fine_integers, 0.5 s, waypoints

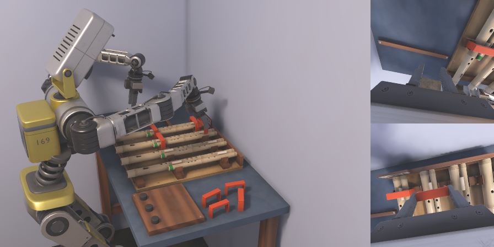R 622 32 122, 34 -3 -94, -6 -100 1, 74. L 398 307 147, -17 2 -98, -10 -100 0, 40. Base. Camera -226 -1457 988, 41 79 -45, 89 -46 0
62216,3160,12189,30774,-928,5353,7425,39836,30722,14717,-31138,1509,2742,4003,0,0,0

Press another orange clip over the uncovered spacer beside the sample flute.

62902,4205,11286,30626,-1587,5456,6227,39824,30713,14720,-31146,1507,2748,4003,0,-3,-2
